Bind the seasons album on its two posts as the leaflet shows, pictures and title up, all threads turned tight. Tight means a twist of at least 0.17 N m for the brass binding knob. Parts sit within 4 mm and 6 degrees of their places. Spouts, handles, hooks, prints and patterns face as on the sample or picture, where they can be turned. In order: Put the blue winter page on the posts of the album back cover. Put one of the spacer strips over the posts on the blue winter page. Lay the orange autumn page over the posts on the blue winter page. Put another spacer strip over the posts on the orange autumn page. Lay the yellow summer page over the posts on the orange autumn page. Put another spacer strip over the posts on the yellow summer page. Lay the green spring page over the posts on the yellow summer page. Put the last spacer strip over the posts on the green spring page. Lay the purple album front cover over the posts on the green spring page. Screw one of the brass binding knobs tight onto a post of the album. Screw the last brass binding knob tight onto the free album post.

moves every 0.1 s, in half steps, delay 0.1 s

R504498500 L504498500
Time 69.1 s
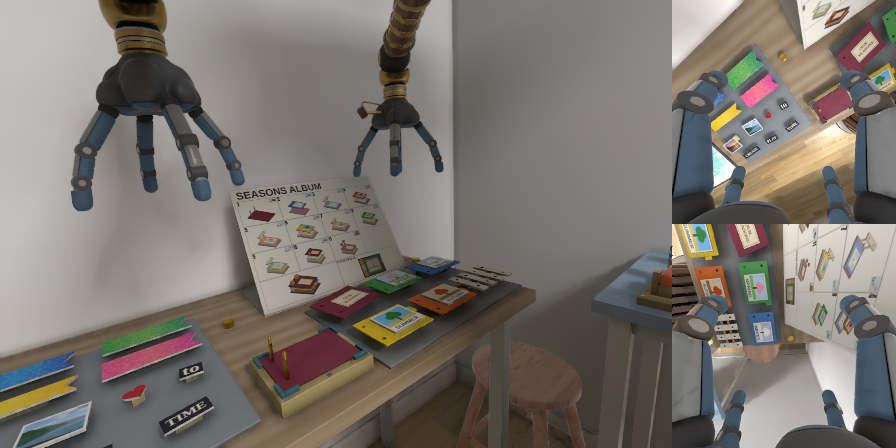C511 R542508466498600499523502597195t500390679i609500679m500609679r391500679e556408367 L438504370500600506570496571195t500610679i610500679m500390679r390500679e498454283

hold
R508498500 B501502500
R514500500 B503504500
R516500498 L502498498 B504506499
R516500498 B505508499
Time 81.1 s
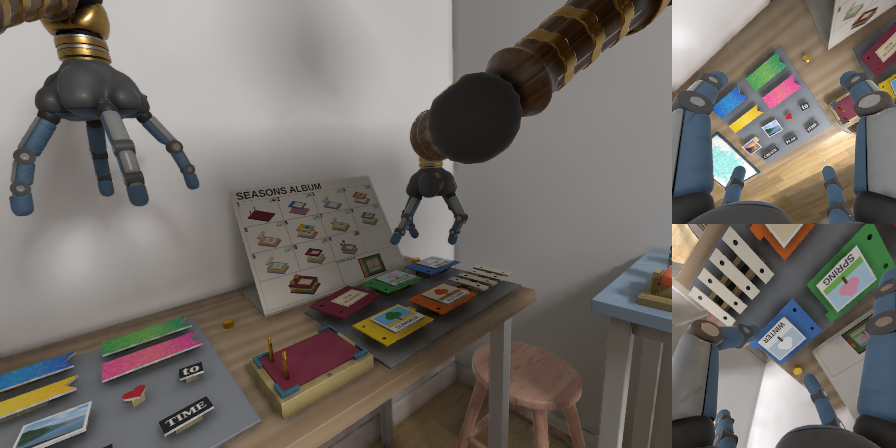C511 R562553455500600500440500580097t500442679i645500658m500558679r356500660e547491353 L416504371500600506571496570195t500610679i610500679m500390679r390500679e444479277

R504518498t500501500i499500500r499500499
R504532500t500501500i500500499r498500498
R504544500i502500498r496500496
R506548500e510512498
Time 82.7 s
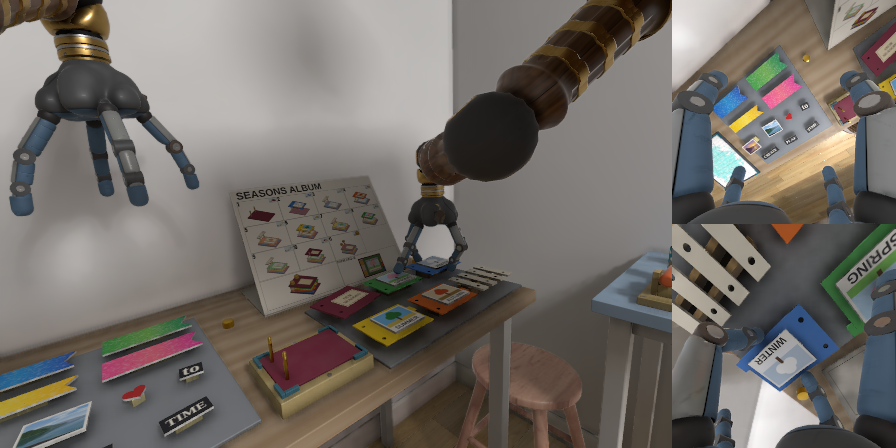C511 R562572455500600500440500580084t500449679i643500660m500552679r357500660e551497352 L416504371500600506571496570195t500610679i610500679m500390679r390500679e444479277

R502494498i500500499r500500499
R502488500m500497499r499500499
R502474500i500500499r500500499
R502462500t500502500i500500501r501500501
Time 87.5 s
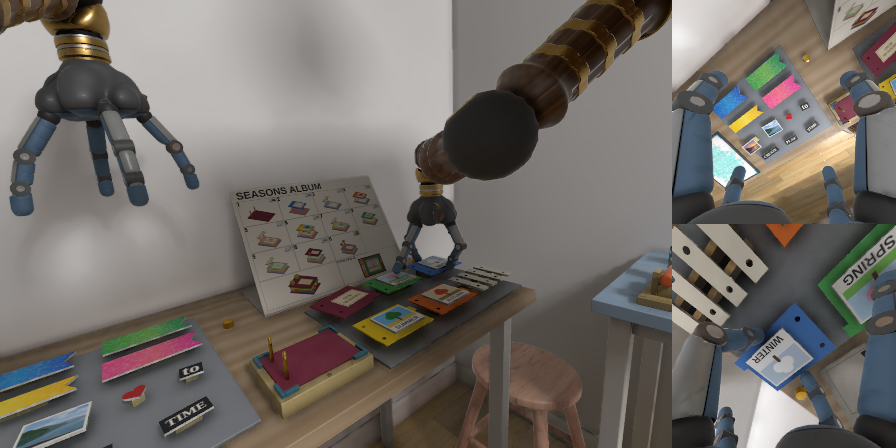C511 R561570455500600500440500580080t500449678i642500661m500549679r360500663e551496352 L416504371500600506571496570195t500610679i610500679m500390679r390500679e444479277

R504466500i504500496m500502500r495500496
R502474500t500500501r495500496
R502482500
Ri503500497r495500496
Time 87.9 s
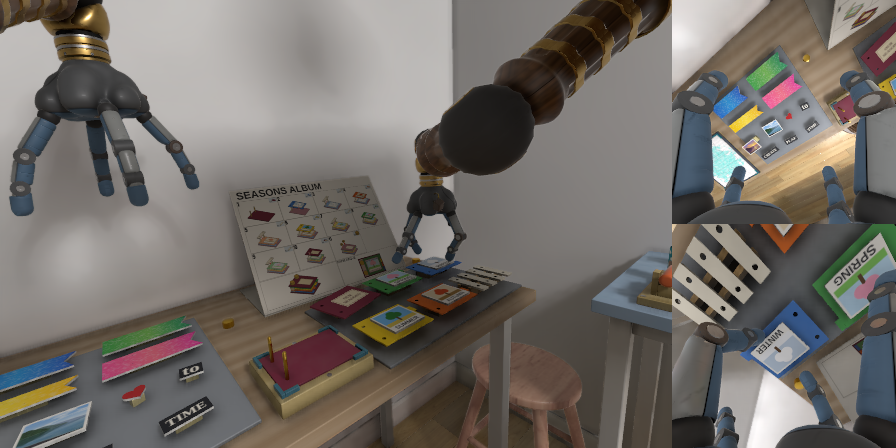C511 R562564455500600500440500580081t500450679i642500661m500550679r358500661e549494352 L416504371500600506571496570195t500610679i610500679m500390679r390500679e444479277

Ri503500497
Ri503500497
Ri503500497r498500498
Ri503500497
Ri503500497
Ri503500497
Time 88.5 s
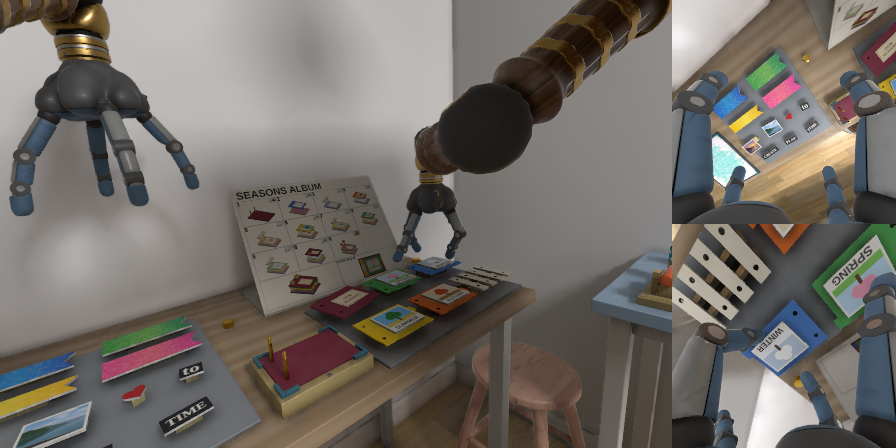C511 R562563455500600500440500580081t500449679i638500665m500550679r356500659e549494352 L416504371500600506571496570195t500610679i610500679m500390679r390500679e444479277

hold
Rt500497499m500503500
Rt500492499m500508500
Rt500493500i506500495
hold
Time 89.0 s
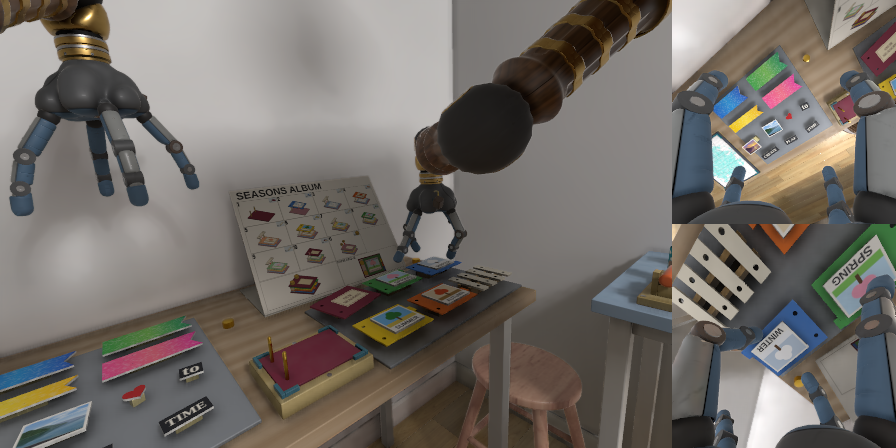C511 R562563455500600500440500580094t500443678i637500665m500556679r356500659e549494352 L416504371500600506571496570195t500610679i610500679m500390679r390500679e444479277

hold
R504504498i505500496
R504512498500500502500i505500496
R506522496498500504500i505500496
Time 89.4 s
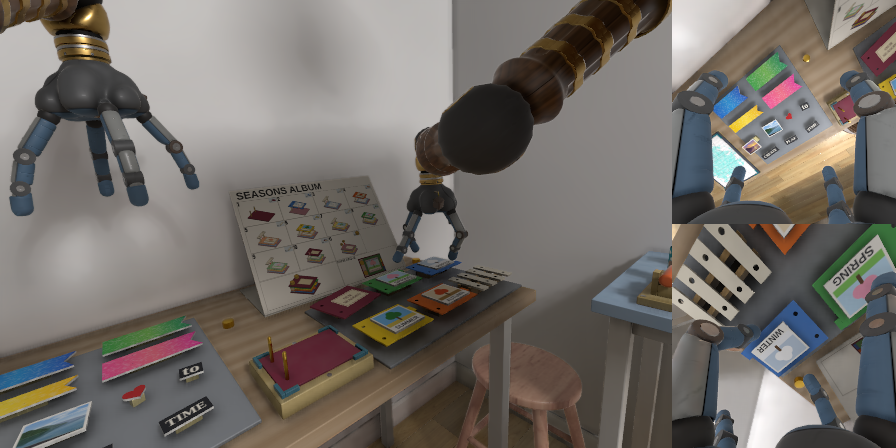C511 R562565455499600500440500580097t500442679i642500661m500558679r356500659e550495352 L416504371500600506571496570195t500610679i610500679m500390679r390500679e444479277

R508528496i504500496e500502506
R506528498498500502500
R502522498
R504516498
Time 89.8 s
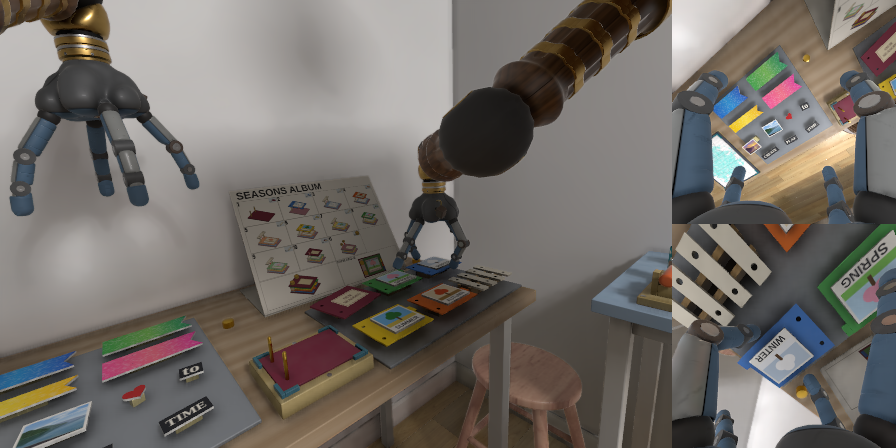C511 R562571454498600498440500580097t500442679i645500658m500558679r356500659e550496353 L416504371500600506571496570195t500610679i610500679m500390679r390500679e444479277

R504510500
hold
hold
Rt500503500m500498500r498500498
Rt500505500m500492500
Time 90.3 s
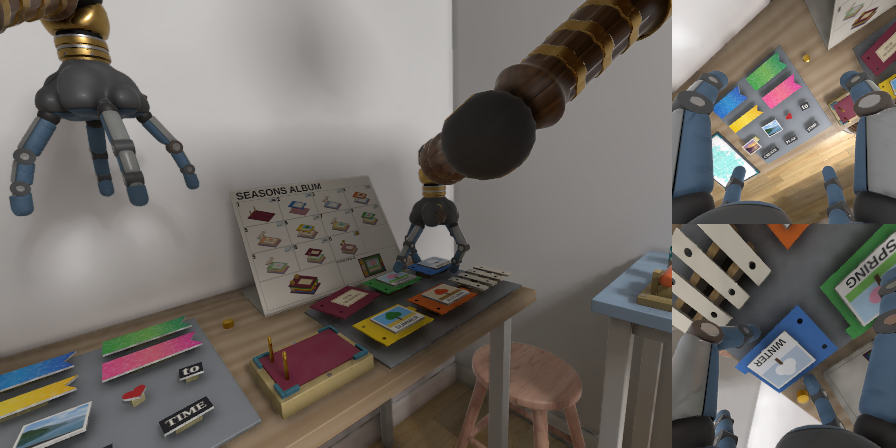C511 R562572454498600498440500580096t500442679i646500658m500558679r356500660e551496353 L416504371500600506571496570195t500610679i610500679m500390679r390500679e444479277

Rt500505500m500495500
Rt500505500m500495500
Rt500505500m500495500
Rt500502499i499500501m500496499r498500498
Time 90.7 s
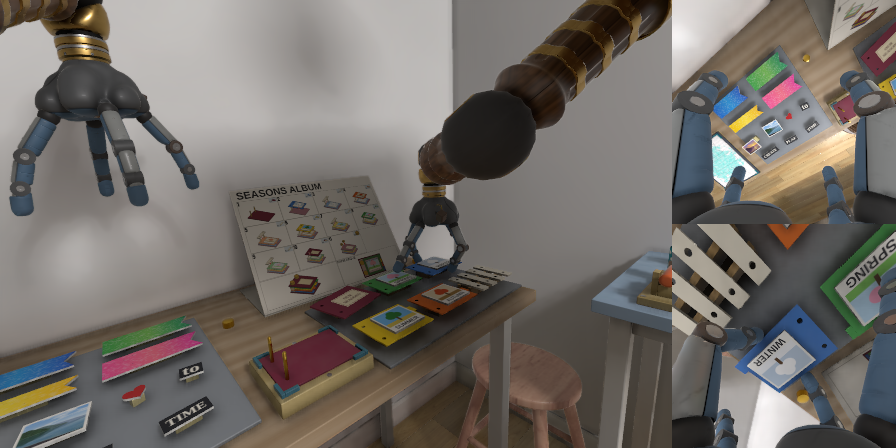C511 R562572454498600498440500580085t500448679i646500658m500553679r357500660e551496353 L416504371500600506571496570195t500610679i610500679m500390679r390500679e444479277

Rt500502499i494500505m500495499r501500501
Rt500504499i493500506m500494499r503500502
Ri492500506r503500502
Ri493500505r503500502
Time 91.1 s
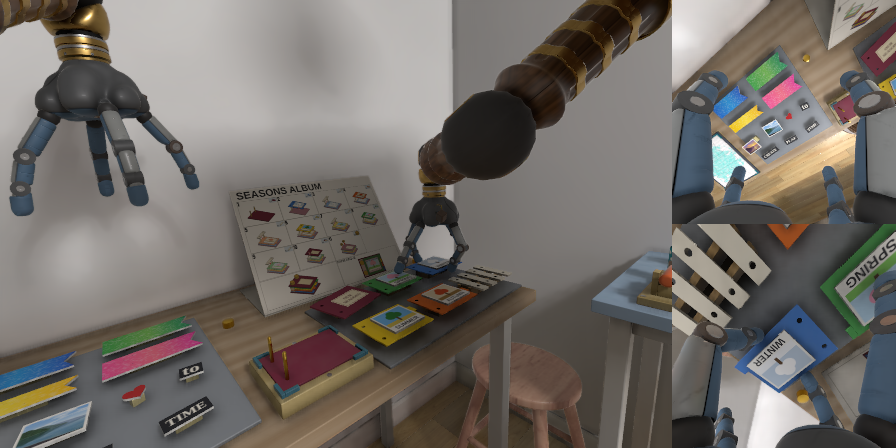C511 R562572454498600498440500580083t500449679i639500663m500551679r360500663e551496353 L416504371500600506571496570195t500610679i610500679m500390679r390500679e444479277

Ri493500505r506500504
Rt500503499m500495499r507500505
hold
hold
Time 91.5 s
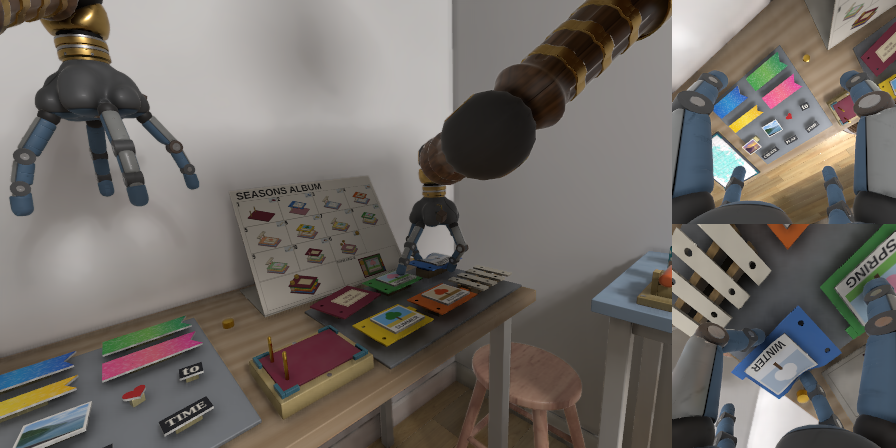C511 R562572454498600498440500580078t500451678i632500668m500549679r367500667e551496353 L416504371500600506571496570195t500610679i610500679m500390679r390500679e444479277

R502494498m500497499
R502488498i501500500r499500500
R502474500t500502500i502500499r499500499
R504462500m500498500r499500499
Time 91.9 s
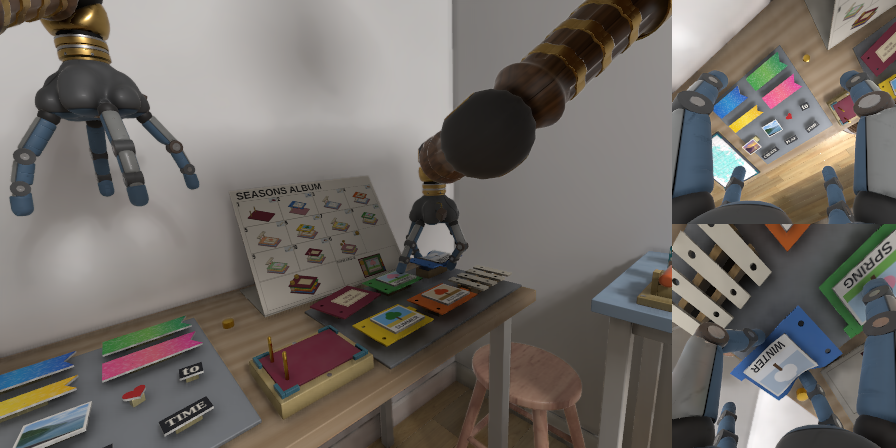C511 R562569454498600498440500580077t500451678i634500667m500548678r367500668e550495352 L416504371500600506571496570195t500610679i610500679m500390679r390500679e444479277

R502464500i501500499r499500499
R502474500r498500498
R502488498i502500499r498500499
Rm500497499r498500499
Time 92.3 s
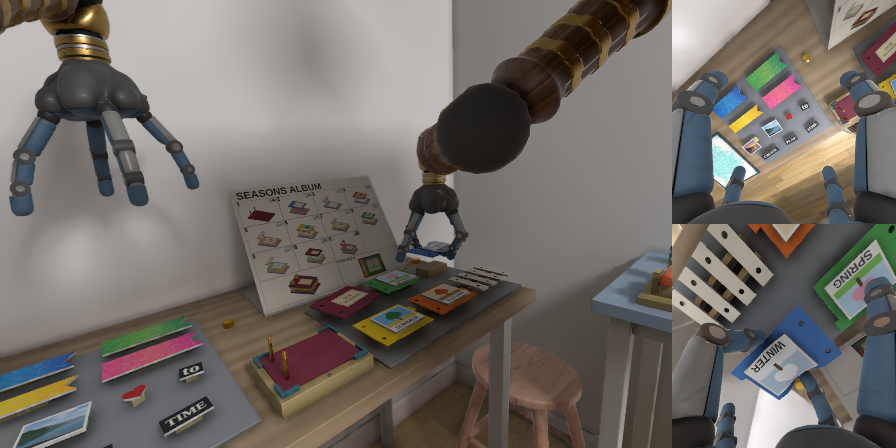C511 R562564454498600498440500580078t500451679i635500666m500549679r365500666e549494352 L416504371500600506571496570195t500610679i610500679m500390679r390500679e444479277

Ri501500499
Ri503500498
R504498500
Ri500500499
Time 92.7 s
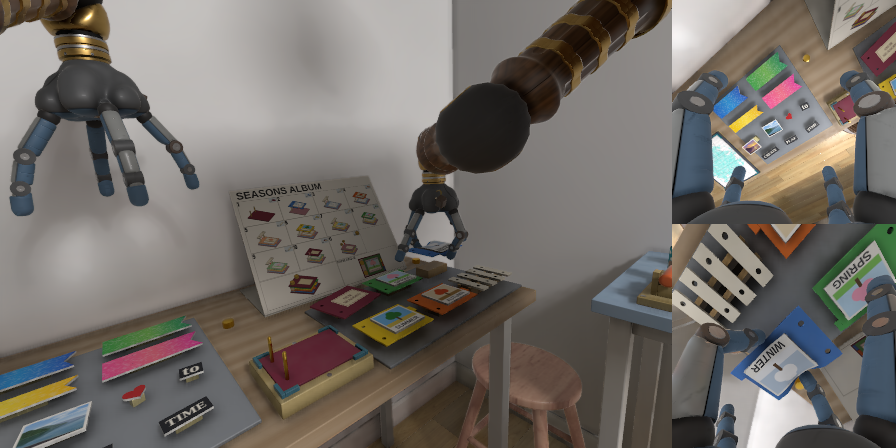C511 R562563454498600498440500580077t500451679i639500664m500548679r364500666e549494353 L416504371500600506571496570195t500610679i610500679m500390679r390500679e444479277

Ri501500499
Ri499500500
R500500498
R496498490502500504500i499500501r499500499
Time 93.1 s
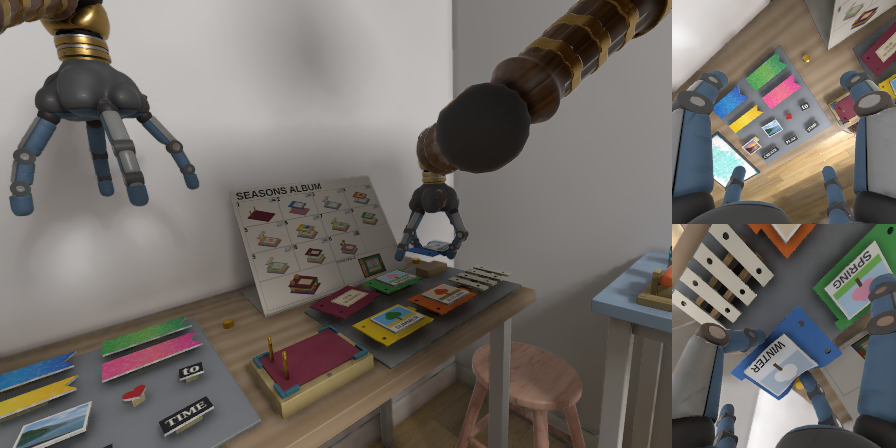C511 R562563454498600498440500580077t500451679i637500664m500548679r364500666e549494352 L416504371500600506571496570195t500610679i610500679m500390679r390500679e444479277

R487496478506500508500m500498500
R473496461510500514500i501500500r498500498
R458494443512500518500i501500499e508478416
R448492429515500522500r498500499e513472398
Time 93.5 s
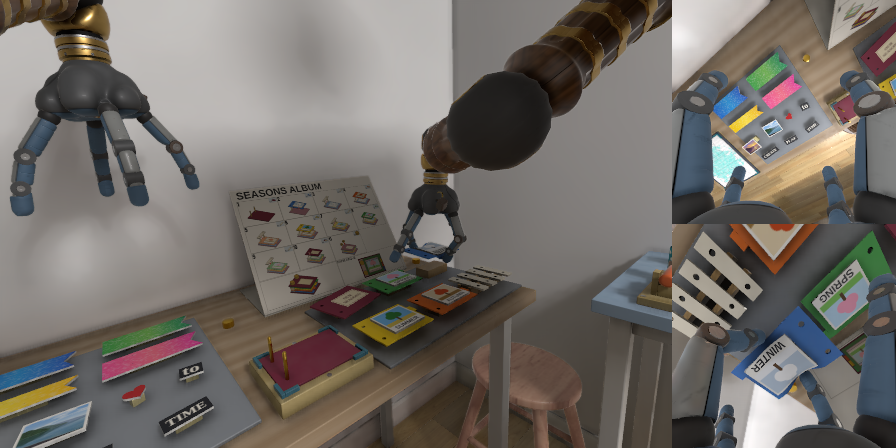C511 R556563446488599505441489580078t500451679i638500664m500549679r363500664e551491339 L416504371500600506571496570195t500610679i610500679m500390679r390500679e444479277

R442494424517500526500t500501500i502500498e525470385
R442494422517500526500i501500499r499500499e533470387
R442494424513500522500i501500499r498500498e535466395
R440494424507500518500e532462411
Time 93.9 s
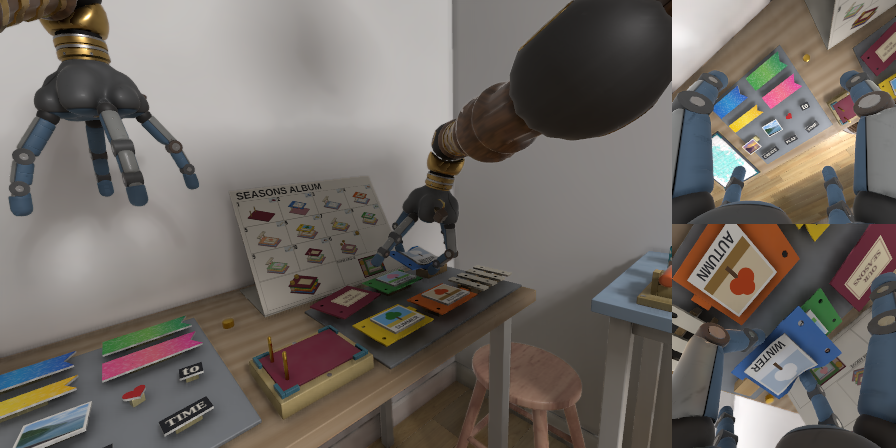C511 R542561429470594517445469577079t500450679i639500663m500549679r361500663e558484314 L417504371500600506571496570195t500610679i610500679m500390679r390500679e444479277

R438494424502498514500m500498499r500500499e526458425
R438496424496498508500
R438496424492498504500
R438496424492498504500
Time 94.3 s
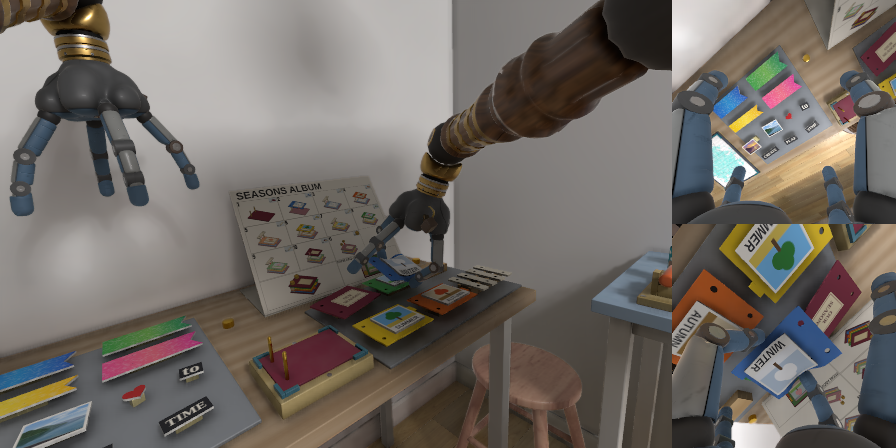C511 R527560412463592515446466577079t500450679i639500663m500549679r361500662e563475300 L416504371500600506571496570195t500610679i610500679m500390679r390500679e444479278

R440496426492498504500
R440494426492498504500
R440494428492498500500e491436476
R440494428492498492500e480420483
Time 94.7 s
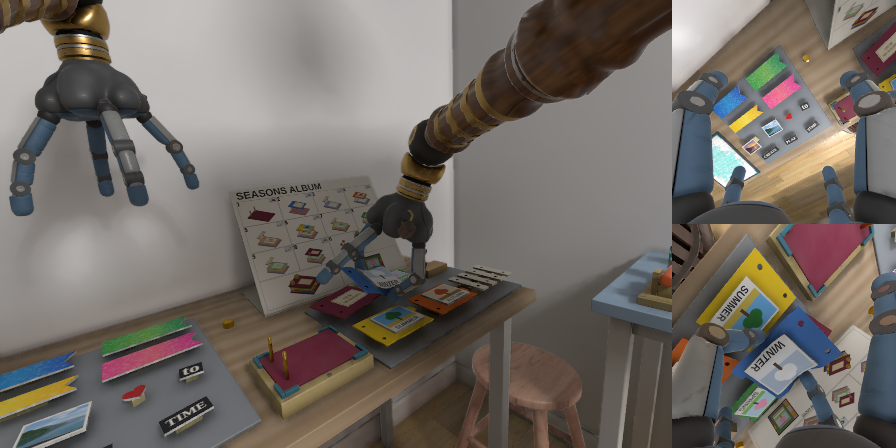C511 R513560395462592509446470579079t500450679i639500663m500549679r361500662e564464292 L417504371500600506571496570195t500610679i610500679m500390679r390500679e444479278

R436494426492498486500e488442488
R434494424491500478500e500474490
R436492424491500472500e500494498
R436492426491498470500e492502508
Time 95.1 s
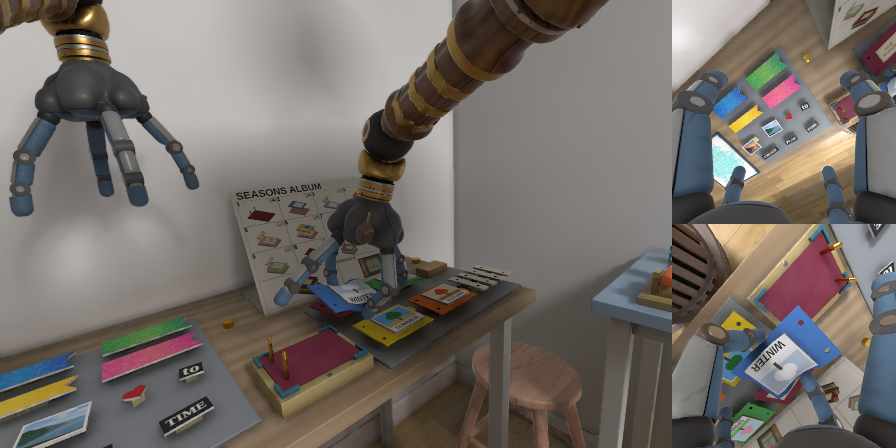C511 R497558375480598502441486580079t500450679i639500663m500549679r361500662e564456289 L416504371500600506571496570195t500610679i610500679m500390679r390500679e444479278

R440496432493498470500e485508518
R452500445493500476500e481506523
R465504459494500484500
R481506477496500490500
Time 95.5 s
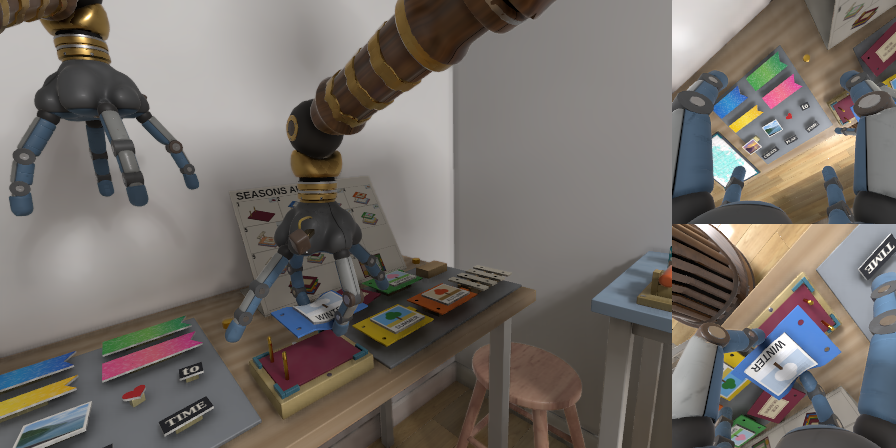C511 R488559364496600499440499580079t500450679i639500663m500549679r361500662e560456293 L416504371500600506571496570195t500610679i610500679m500390679r390500679e444479278

R496506490
hold
L504496498
hold
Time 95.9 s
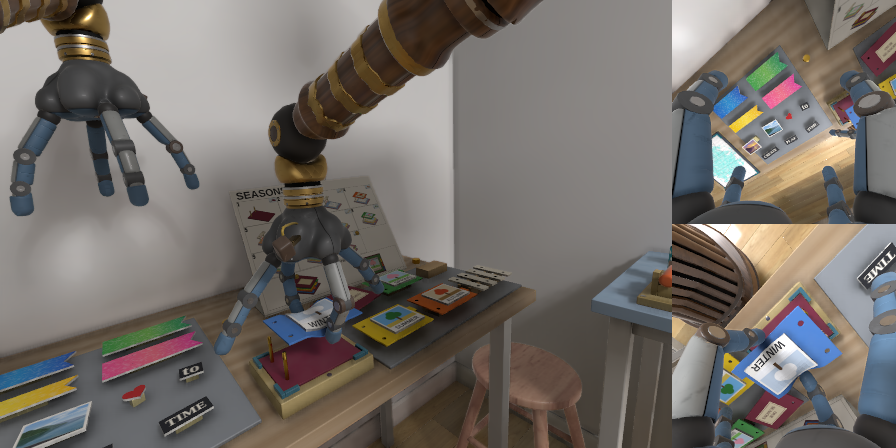C511 R487560363498600498440500580079t500450679i639500663m500549679r361500662e559457294 L417504371500600506571496570195t500610679i610500679m500390679r390500679e444479278

hold
hold
R500502498
R498506496
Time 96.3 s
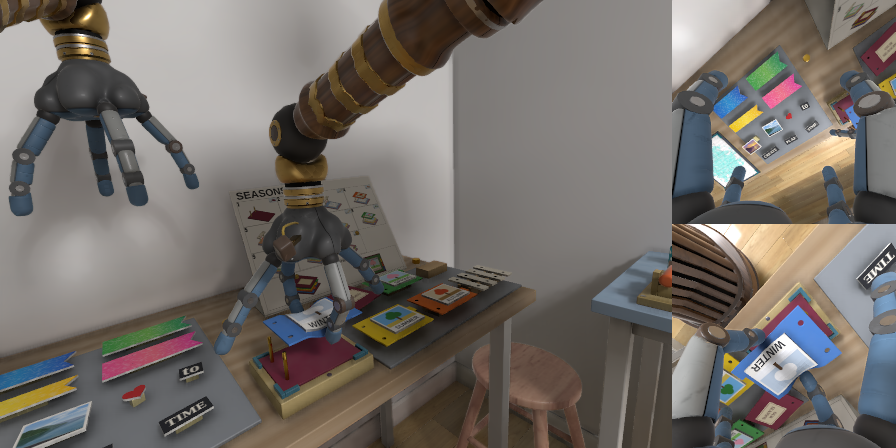C511 R487560363498600498440500580079t500450679i639500663m500549679r361500662e559457294 L416504371500600506571496570195t500610679i610500679m500390679r390500679e444479278

R494510496500502500500
R492512494
R494510494500502500500
R498506496
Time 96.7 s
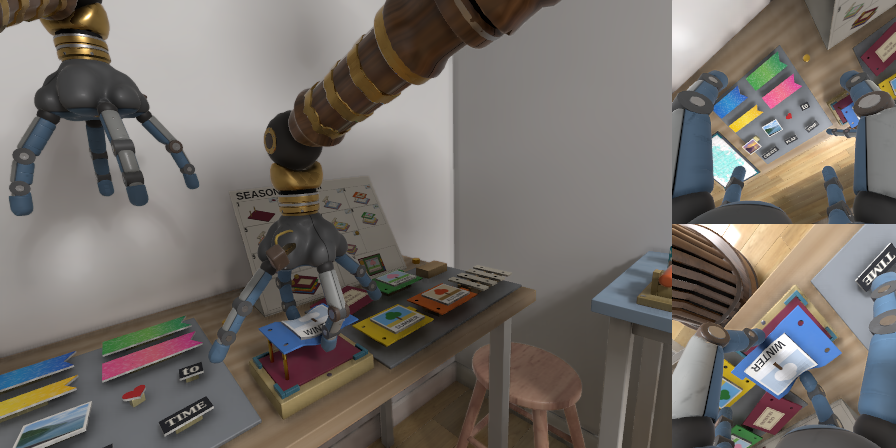C511 R485563362498600498441501581079t500450679i639500663m500549679r361500662e559458295 L416504371500600506571496570195t500610679i610500679m500390679r390500679e444479278

R500502498
R502500500
hold
hold
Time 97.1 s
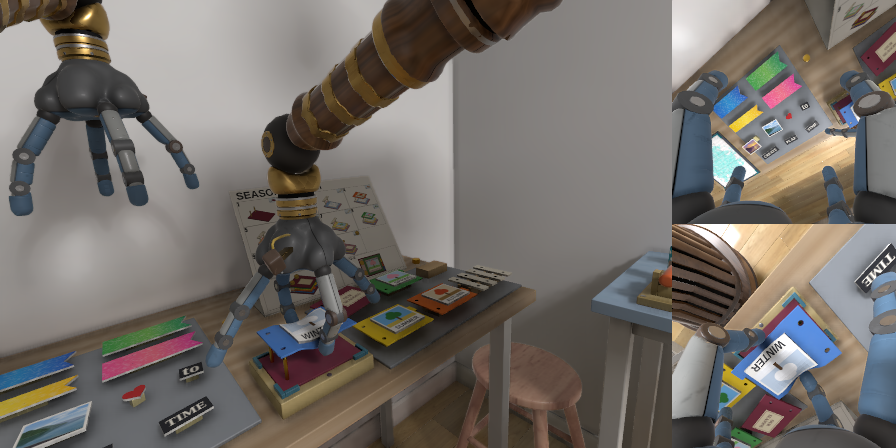C511 R485563362498600498441501581079t500450679i639500663m500549679r361500662e559459296 L416504371500600506571496570195t500610679i610500679m500390679r390500679e444479278

hold
hold
R502498500500502502500
R502500500
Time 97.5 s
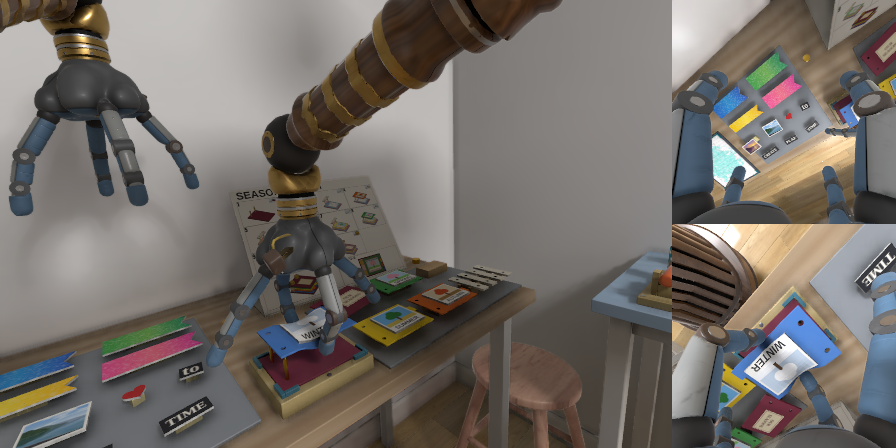C511 R485563362498600498442500581079t500450679i639500663m500549679r361500662e559459295 L416504371500600506571496570195t500610679i610500679m500390679r390500679e444479278

R504502500
R504506500
R502510500
R502516500
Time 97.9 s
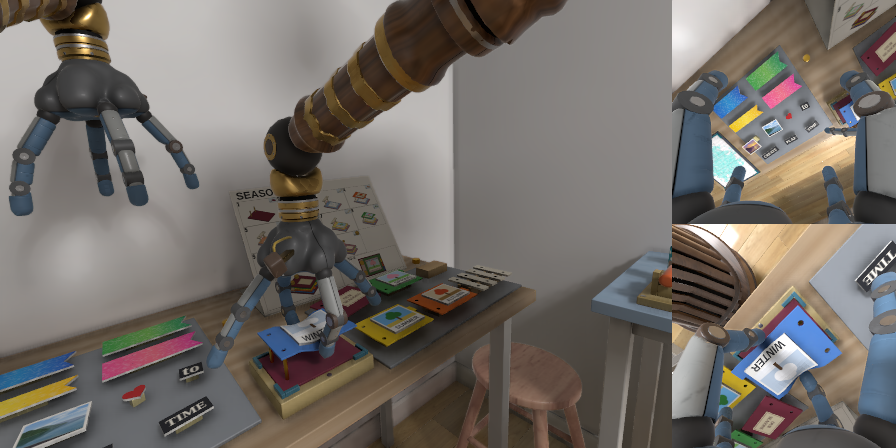C511 R485565362498600498442500581079t500450679i639500663m500549679r361500662e559460296 L416504371500600506571496570195t500610679i610500679m500390679r390500679e444479278

R502520500
R502520500
R502518498m500498500
R504512500t500501500m500499500
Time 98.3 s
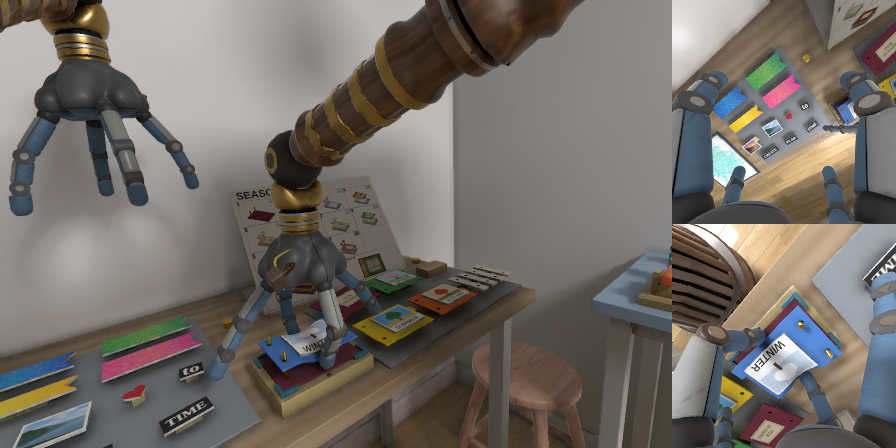C511 R485570362498600498442500582079t500450679i639500663m500549679r361500662e559462297 L416504371500600506571496570195t500610679i610500679m500390679r390500679e444479278

R504504500t500499500m500501500
Rt500498500m500501500
Rt500498500m500502500
Rt500498500m500502500
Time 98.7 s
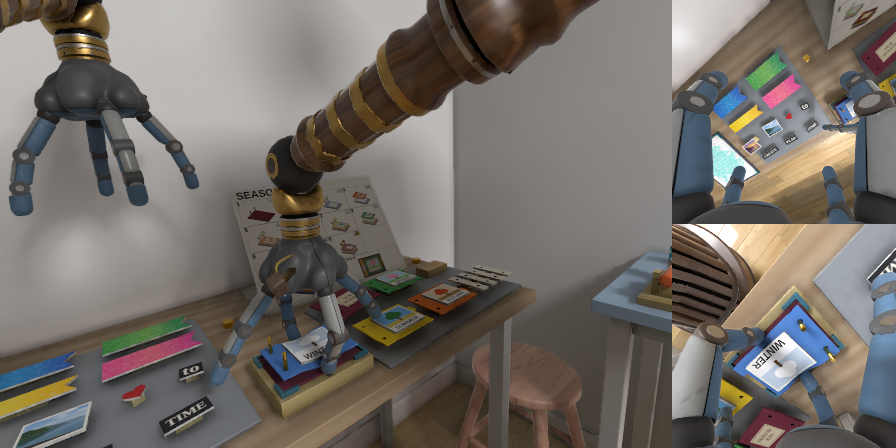C511 R485571362498600498442500582085t500447679i639500663m500552679r361500662e559463297 L416504371500600506571496570195t500610679i610500679m500390679r390500679e444479278

Rt500495500i501500499m500505500r499500499
Rt500492499i504500497m500508499r496500497
Rt500495499i505500496m500506499
Rt500498500m500503500r495500497
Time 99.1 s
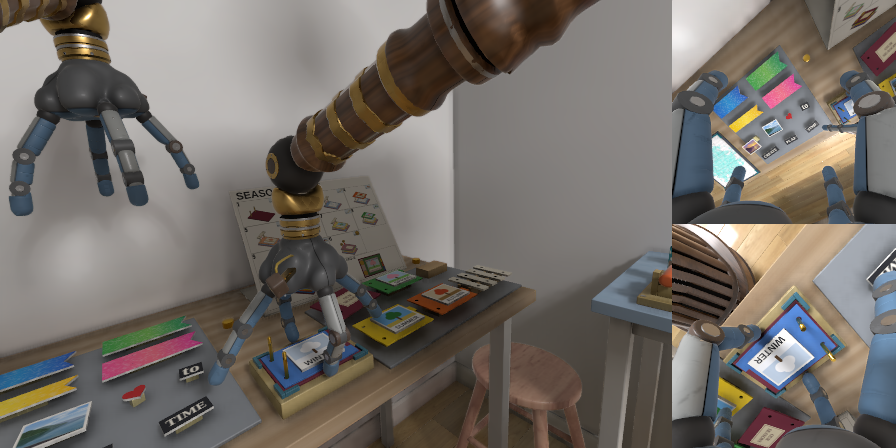C511 R485571362498600498442500582099t500440679i643500660m500559679r358500660e559463297 L416504371500600506571496570195t500610679i610500679m500390679r390500679e444479278

Ri503500498e502512504
Rr498500499e512536506
Ri501500499e520554507
Re524560509
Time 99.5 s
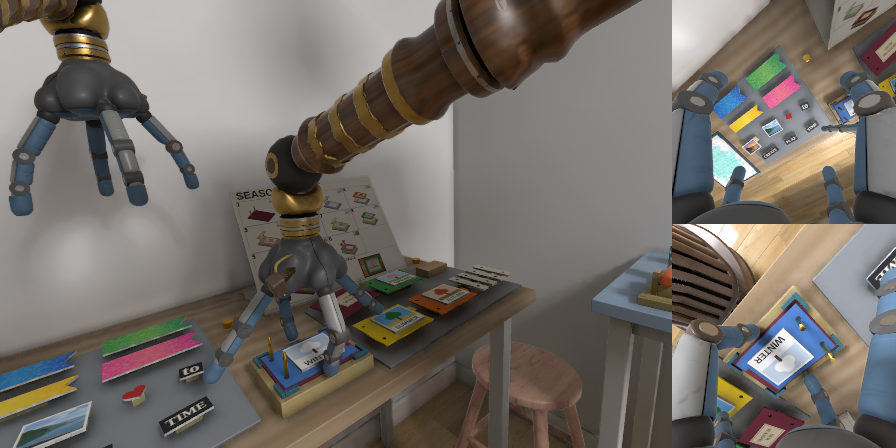C511 R485571362498600498442500582099t500441679i646500658m500559679r355500658e562470297 L416504371500600506571496570195t500610679i610500679m500390679r390500679e444479278

R502500502e524560513
Rr499500499e522558517
Re523558519
Re523556521
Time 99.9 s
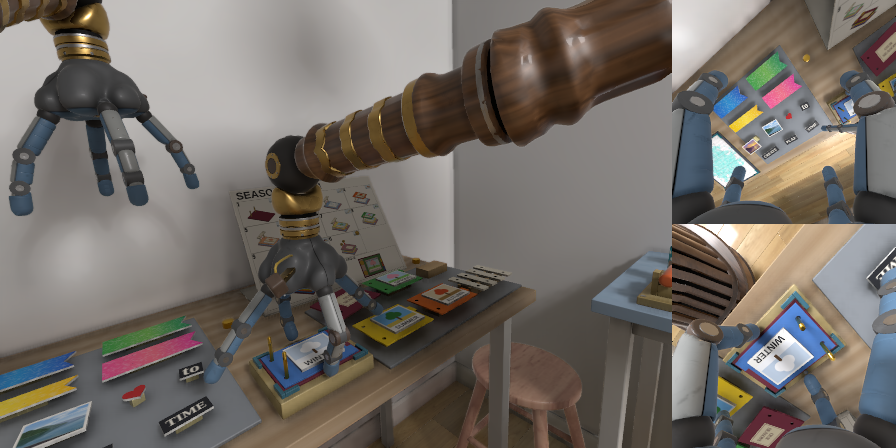C511 R485571362498600498442500582099t500441679i646500658m500559679r355500659e568483300 L416504371500600506571496570195t500610679i610500679m500390679r390500679e444479278

Rr498500498e521554525
Re521552527
Re519550529
R502498500e519546531
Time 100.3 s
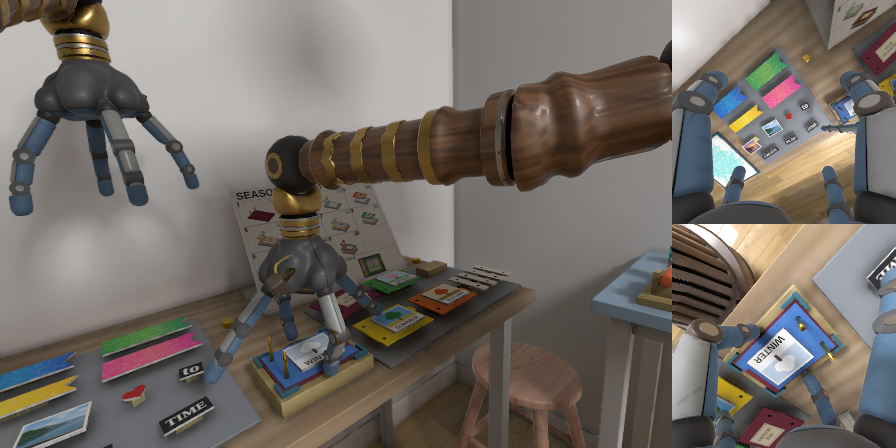C511 R485571362498600498442500582099t500441679i646500658m500559679r356500659e574495305 L416504371500600506571496570195t500610679i610500679m500390679r390500679e444479278

Re517544536
Re515544538
Re515542538
Re513538540
